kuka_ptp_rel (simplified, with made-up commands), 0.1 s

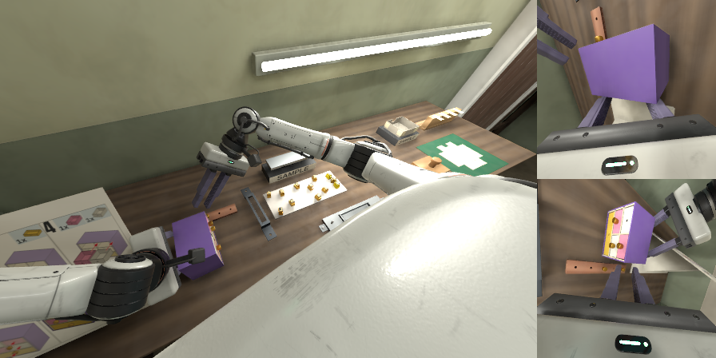R joints 51 34 -52 91 -86 76 43, 472 -40 118, -9 69 -72, 7 73 68, 25. L joints 101 19 -130 127 -140 66 29, 415 73 56, 52 -8 -85, -84 12 -52, 70. Torso joints 386. Base. Camera 135 -42 551, 54 -36 -76, -55 -84 0

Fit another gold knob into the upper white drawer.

R: PTP_REL {A1 -0.22, A2 -0.75, A3 -0.27, A4 -0.10, A5 -1.24, A6 -1.32, A7 -7.00}
R: GRIP(34.1)
